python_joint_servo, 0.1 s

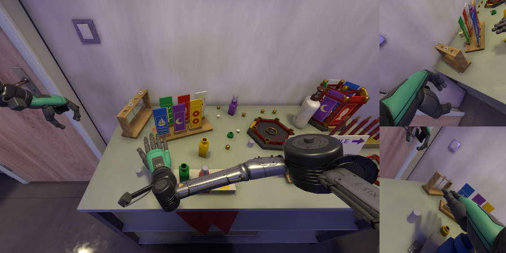R joints 69 12 -110 101 -8 -74 101, 433 131 854, 44 15 -89, 83 30 46, 30, tips 55 104 75, 27 143 97, 4 153 102, -18 145 98, -40 123 85. L joints 39 63 -21 75 85 -68 -37, 542 458 968, 1 0 -100, -86 50 -1, 38, tips 15 -20 125, 23 -74 125, 6 -73 125, -10 -40 66, -21 -39 60. Torso joints 302. Base. Head 0 40. Camera 113 -1 1361, 72 0 -70, 0 -100 0
right.servo_j([1.197, 0.202, -1.912, 1.771, -0.146, -1.284, 1.758])
right.gripper.move(0.030)
right.move_thumb(0.055, 0.104, 0.075)
right.move_index(0.027, 0.143, 0.097)
right.move_middle(0.004, 0.153, 0.102)
right.move_ring(-0.018, 0.145, 0.098)
right.move_little(-0.040, 0.123, 0.085)
left.servo_j([0.680, 1.092, -0.372, 1.309, 1.488, -1.191, -0.641])
left.gripper.move(0.038)
left.move_thumb(0.015, -0.020, 0.125)
left.move_index(0.023, -0.074, 0.125)
left.move_middle(0.006, -0.073, 0.125)
left.move_ring(-0.010, -0.040, 0.066)
left.move_little(-0.021, -0.039, 0.060)
torso.move(0.302)
base.move(0.000, 0.000, 0.000)
head.move(0.000, 0.705)

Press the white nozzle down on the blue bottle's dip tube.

right.servo_j([1.172, 0.196, -1.929, 1.736, -0.190, -1.269, 1.788])
right.move_thumb(0.056, 0.104, 0.075)
right.move_middle(0.004, 0.154, 0.102)
right.move_little(-0.040, 0.122, 0.085)
left.servo_j([0.688, 1.085, -0.375, 1.298, 1.485, -1.195, -0.646])
left.move_thumb(0.015, -0.021, 0.125)
left.move_middle(0.006, -0.073, 0.126)
